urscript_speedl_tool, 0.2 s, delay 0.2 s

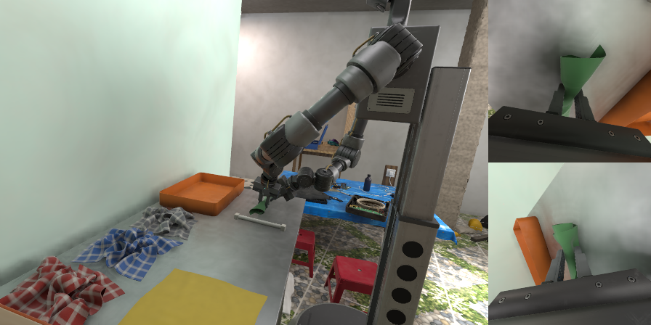R 160 427 1211, -66 64 39, 61 76 -22, 20. L 119 423 1096, -5 93 36, -92 -18 34, 20. Base. Camera 452, 2 21 98, 100 -8 0

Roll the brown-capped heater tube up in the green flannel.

speedl(in_tool([0.000, 0.003, 0.000, 0.03, 0.01, -0.03]), a=5) # right
rq_move(216) # right
speedl(in_tool([0.000, 0.000, 0.000, 0.00, 0.00, 0.00]), a=5) # left
rq_move(211) # left
set_base([0.000, 0.000, 0.00])
